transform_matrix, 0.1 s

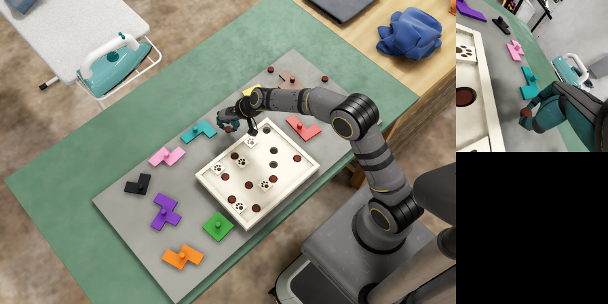R 595 86 40, 1 0 -100, 85 53 1, 9, tips 13 23 104, 13 52 105, 6 37 56. Base. Camera 4 559 1323, 36 -29 -89, -66 -75 -3
matrix: -0.532 0.847 0.006 0.595 0.847 0.532 0.002 0.086 -0.001 0.006 -1.000 0.040; gripper: 0.009; thumb: 0.013 0.023 0.104; index: 0.013 0.052 0.105; middle: 0.006 0.037 0.056
base: 0.000 0.000 0.000

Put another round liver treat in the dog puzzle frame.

matrix: -0.543 0.840 0.005 0.575 0.840 0.543 0.001 0.079 -0.002 0.005 -1.000 0.062; gripper: 0.000; thumb: 0.014 0.034 0.101; index: 0.014 0.041 0.102; middle: 0.005 0.037 0.056
